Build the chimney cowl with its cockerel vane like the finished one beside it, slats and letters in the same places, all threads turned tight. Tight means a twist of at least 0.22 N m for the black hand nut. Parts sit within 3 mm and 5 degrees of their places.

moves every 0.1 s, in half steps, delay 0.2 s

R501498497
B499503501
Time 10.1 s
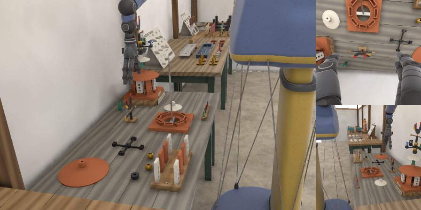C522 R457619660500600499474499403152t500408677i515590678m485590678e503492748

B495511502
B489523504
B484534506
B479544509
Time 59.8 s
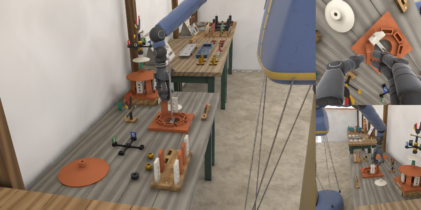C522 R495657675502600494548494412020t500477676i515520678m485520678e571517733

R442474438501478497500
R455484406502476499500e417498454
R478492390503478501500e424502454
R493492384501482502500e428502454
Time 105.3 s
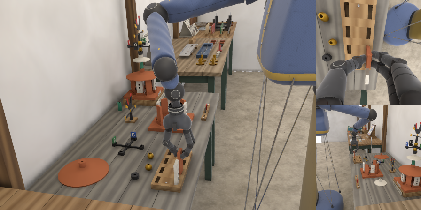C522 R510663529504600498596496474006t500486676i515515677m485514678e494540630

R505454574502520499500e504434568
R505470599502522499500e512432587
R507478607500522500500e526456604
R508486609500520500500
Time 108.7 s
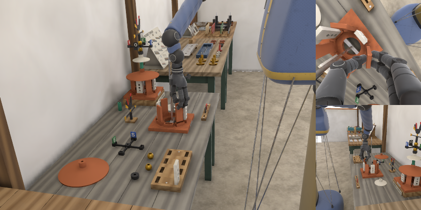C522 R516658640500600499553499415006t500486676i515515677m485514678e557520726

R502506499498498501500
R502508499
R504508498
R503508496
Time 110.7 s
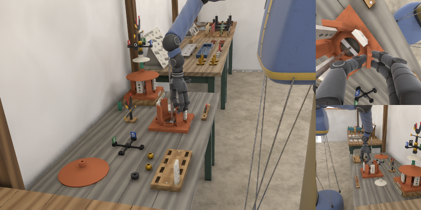C522 R516664640500600497554498416006t500486676i515515677m485514678e558523726

R501500497t500510496i500491497m500491497
Rt500502499i500498499m500498499
Rt500499500i500501500m500501500
R502496499t500498500i500503500m500503500
R502484499t500497500i500504500m500504500
R501466497t500493500i500506500m500507500
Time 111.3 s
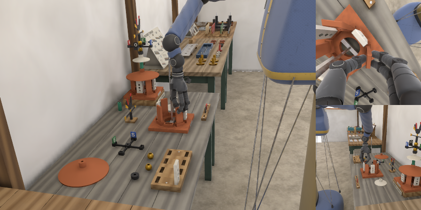C522 R516664640500600497554498416009t500484676i515517678m485515678e558524726

R502442495e506464508
R501426486500498500500i500502500
R497436456500490500500t500498500
R494454424501482497500
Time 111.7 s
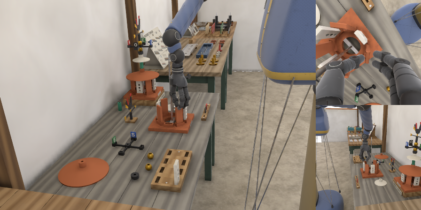C522 R516656640499600497554498416022t500477676i515522678m485522678e559520727

R490474399501478497500e414498444
R489484386502480499500e403504432
R493494384500482500500e404508422
R493496384499482498500e408508420
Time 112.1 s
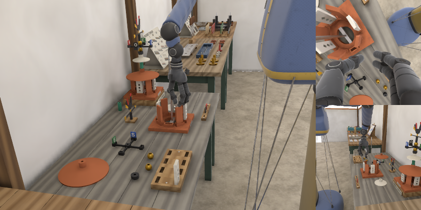C522 R514647624500600497564497423024t500476676i515522678m485523678e548516720

R493496384499484498500
R493498384500484500500
R492500382500484500500
R493500384500484500500e426512403
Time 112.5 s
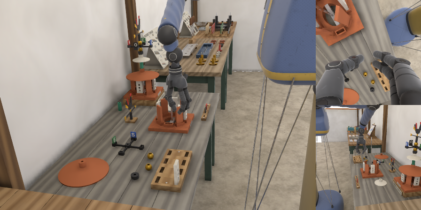C522 R512647600502600497573497432024t500476676i515522678m485523678e527517701

R493502384498484501500e433510400
R490500383498484501500
R493502384500484500500
R493500384500484500500
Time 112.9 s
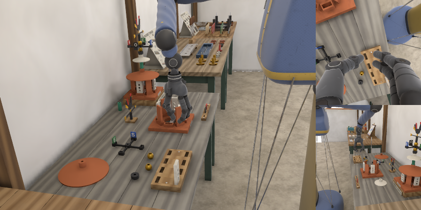C522 R510648575502600497581497441024t500476676i515522678m485523678e510520679

R493502384500484500500e455512393
R493502384498484501500e461510392
R491504385498484501500e467512395
R491504385500482500500e472512395
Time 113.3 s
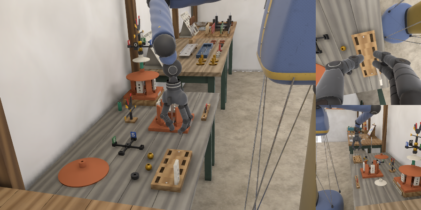C522 R509648551503600498587497451024t500476676i515522678m485523678e498523655

R493508384500482500500e477516388
R493512384500482500500e482516389
R493524397498480501500e490522404
R494534412498480501500
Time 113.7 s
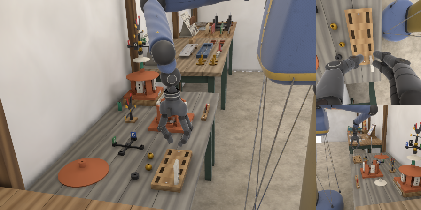C522 R507650527503600498593496463024t500476676i515522678m485523678e492526630

R497554447498486501500
R499566478
R501560497
R503542501
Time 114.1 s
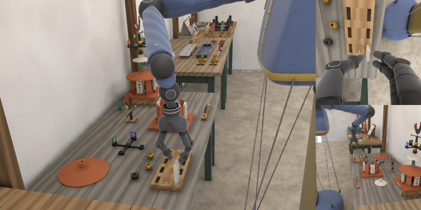C522 R505659512504600499596496474024t500476676i515522678m485523678e490531612

R501520502
hold
hold
hold
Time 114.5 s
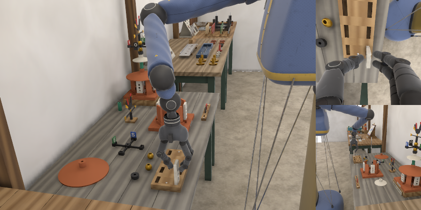C522 R505667512504600498596496474024t500476676i515522678m485523678e492538611

Rt500504500i500497500m500496500
Ri500496500m500495500
Rt500504500m500495500
Rt500504500i500496500m500495500
Rt500504500i500496500m500495500
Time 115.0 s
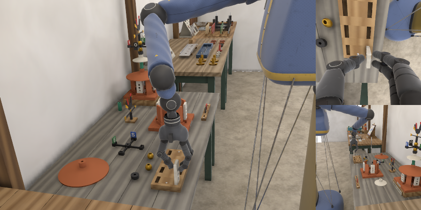C522 R505667512504600498596496474018t500479676i515520678m485520678e492538611

Rt500504500m500495500
Rt500504501i500496501m500495500
Rt500501500i500501500m500499499
Rt500507497i500495498m500494497
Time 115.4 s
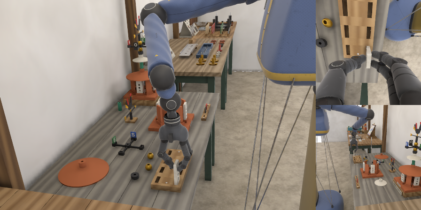C522 R505667512504600498596496474010t500483677i515516678m485515679e492538611

Rt500514493i500490495m500489495
Rt500518491i500485494m500485494
hold
Rt500517492m500485494
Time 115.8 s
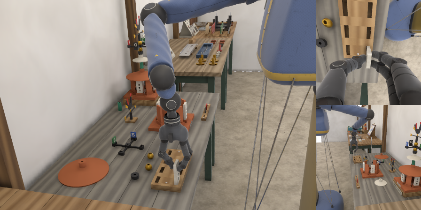C522 R505667512504600498596496474007t500485676i515516678m485514678e492538611

hold
hold
R501484497
R502466499
R501446502500496500500
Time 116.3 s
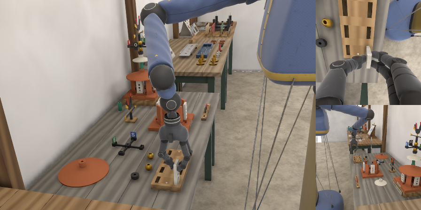C522 R505667512504600498596496474006t500485676i515515677m485514678e492538611

R501436511502492499500e491448509
R500442530502480499500
R499458553500470500500
R498474578500464500500
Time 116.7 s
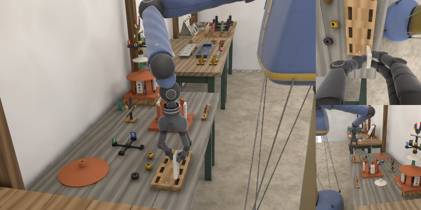C522 R505655515504600499598496481006t500485676i515515677m485514678e490528614

R497478597500462500500
R497484606502462499500
R497488610502464499500
R499490609502464499500e520466598
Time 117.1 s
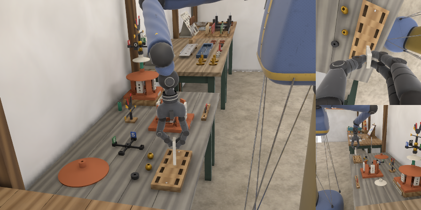C522 R505651531503600499600497504006t500485676i515515677m485514678e491522626

R499492609502466499500e524464596
R496492608502466499500e528466596
R497494610502466499500e534470602
R496492608500468500500e536468598
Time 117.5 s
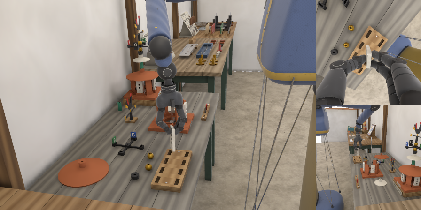C522 R504649554503600500595497530006t500485676i515515677m485514678e495515646

R497494610502468499500
R496492608502466499500
R497494610502466499500
R497494610502466499500
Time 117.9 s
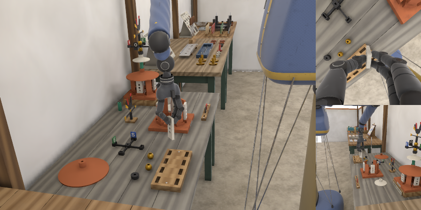C522 R503648578503600501585497552006t500485676i515515677m485514678e502508667

R497494610502466499500e557472585
R496496608502466499500e560474584
R496496608502466499500
R496498608502464499500e577512595
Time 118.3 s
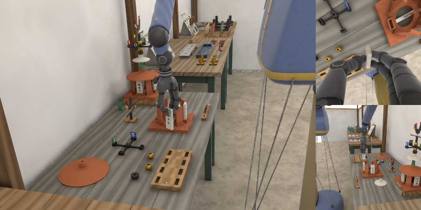C522 R502648602503600502570496572006t500485676i515515677m485514678e514503686

R495500607500462500500e593538603
R500510602500462500500e588542589
R502518589503464501500
R499518566503468501500
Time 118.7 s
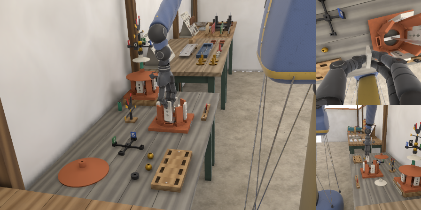C522 R500649625502600503548497588006t500485676i515515677m485514678e530504705

R504532541502474499500
R503532519500484500500
R503528505501494502500e512532510
R502516499e512532510
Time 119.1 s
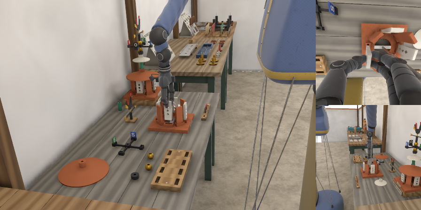C522 R501654638502600504528496596006t500485676i515515677m485514678e540508714

Re508518507
hold
hold
hold
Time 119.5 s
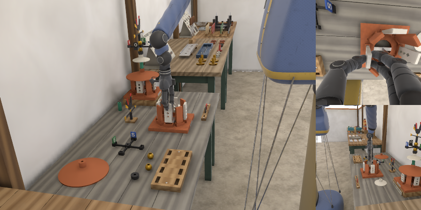C522 R500658639501600504527496596006t500485676i515515677m485514678e541513715

hold
R504498498500498500500
R504500498500494500500
R501502497500492500500
R501504497500492500500
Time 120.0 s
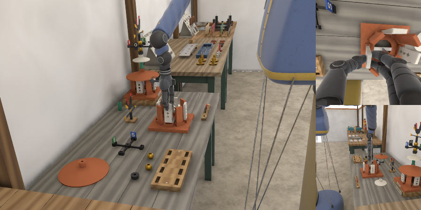C522 R500658639501600504527496596006t500485676i515515677m485514678e541513715

R501506497
R502508499
R502506499
R501506497
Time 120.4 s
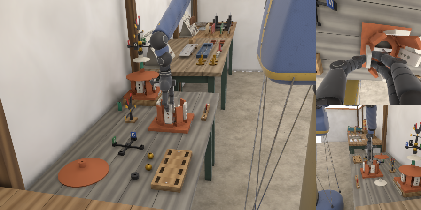C522 R500659638501600504522496597006t500485676i515515677m485514678e541514715

R501506497
R501508497
R502506499
R502506499
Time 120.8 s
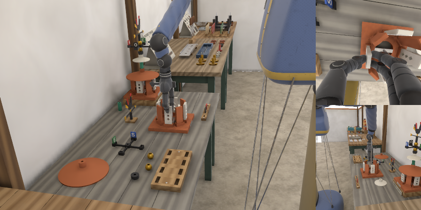C522 R500662639501600504522496597006t500485676i515515677m485514678e540515714

R502506499
R503504496
R503500496
hold
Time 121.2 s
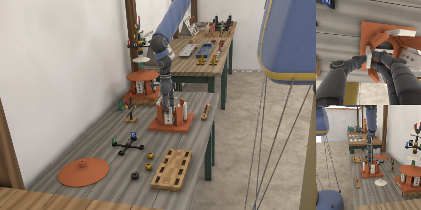C522 R500663639501600504522496597006t500485676i515515677m485514678e540516714

hold
R501498497t500509496i500493497m500492497
R501500497t500500499i500499500m500499500
R501498497t500499500i500501500m500501500
R502494499t500498500i500503500m500503500
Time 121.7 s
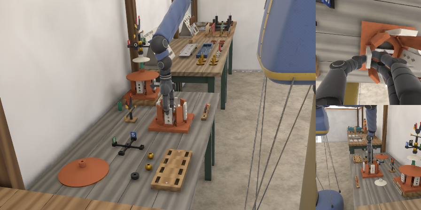C522 R500664639501600504522496597008t500484676i515515677m485514678e540517714

R502482499t500497500i500504500m500504500
R501468497t500492500i500508500m500509500e500476500
R500444496t500484500i500516500m500516500e505464504
R494430492501504497500t500484500m500516500
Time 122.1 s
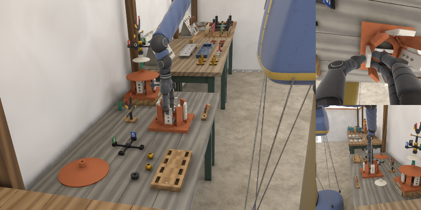C522 R500662639501600504522496597014t500481676i515518677m485517678e541516714

R477440474499514494500i500510500
R454462456498522492500
R433480438496526493500
R423494428496528493500
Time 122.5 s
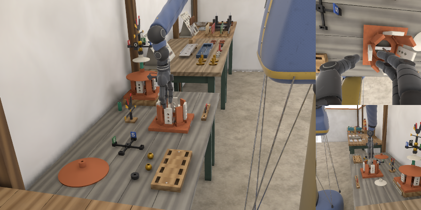C522 R497650635503600503528496596046t500465676i515533678m485534678e540509714

R419502420496526493500e432516432
R419506420496524493500e435516428
R421508424495524496500
R421508424495524496500
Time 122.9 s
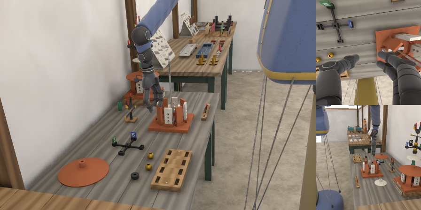C522 R481650620510600499546497589048t500464676i515534678m485534678e526510701

R424512425495522496500
R420510422495522498500
R421510424495522498500
R421512424495522498500
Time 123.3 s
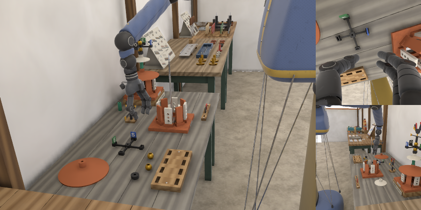C522 R464652605514599494560497580048t500464676i515534678m485535678e514516686

R421510424495522498500
R422510426495520498500
R421512424495520498500
R421512424495522498500
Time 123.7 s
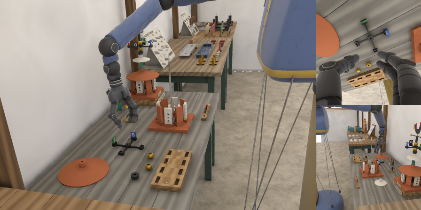C522 R447655589515598487572498569048t500464676i515534678m485535678e505522670

R423512423493522499500
R421512424494522501500
R421512424494524501500
R424514425493524499500e472534392
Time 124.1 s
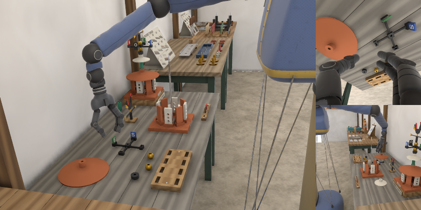C522 R430658573516597480582498557048t500464676i515534678m485535678e498529651

R423516428493524499500
R423520428494526501500
R428524432492528502500
R441536441492526502500
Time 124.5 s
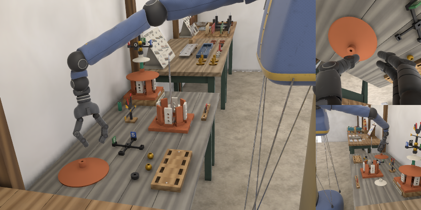C522 R414662557514595473591499542048t500464676i515534678m485535678e493536629

R464534462495520503500
R484528479497512504500
R496516497
hold
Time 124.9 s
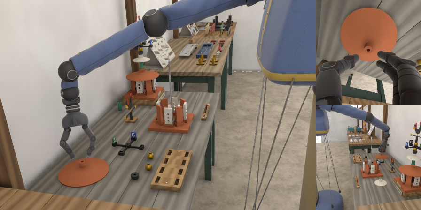C522 R403669546509594466596500527048t500464676i515534678m485535678e493545606

hold
R504496498
hold
R504498498
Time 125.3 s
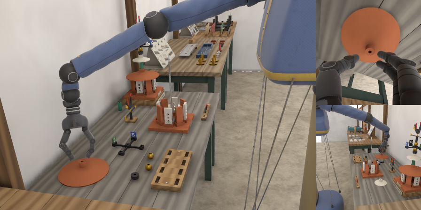C522 R402671546508594466597501526048t500464676i515534678m485535678e494547605

R504506500
R506514499
R507528501502500499500
R506536499e515534422
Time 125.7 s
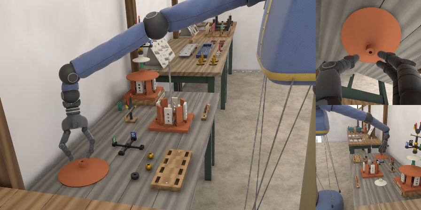C522 R402672546508594466597501526048t500464676i515534678m485535678e494547604

R505532497e514530436
R506518499e511520460
R505506502e506512477
hold
